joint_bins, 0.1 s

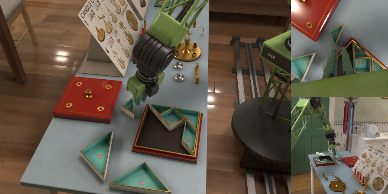R joints 0 40 100 -24 40 -78, 880 -65 879, 5 -26 -96, -99 -13 -1, 14. Torso joints 554. Base. Camera 1244 540 1574, -39 -61 -69, -84 55 -1

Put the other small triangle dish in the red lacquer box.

130 131 125 124 126 122 34 128 128 128 128
